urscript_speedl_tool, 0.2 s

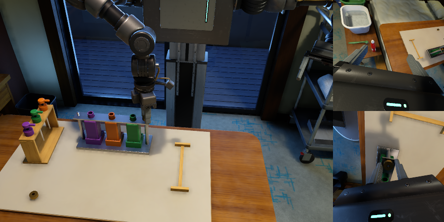R -69 663 824, 0 100 0, 32 0 -95, 34. L 467 473 759, -42 64 -65, -85 -3 53, 110. Base. Camera 820, 0 61 79, 100 -1 0

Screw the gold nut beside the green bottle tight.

speedl(in_tool([-0.002, -0.001, -0.001, 0.00, -0.01, -0.06]), a=5) # right
rq_move(175) # right
speedl(in_tool([0.000, 0.000, 0.000, 0.00, 0.00, 0.00]), a=5) # left
rq_move(0) # left
set_base([0.000, 0.000, 0.00])
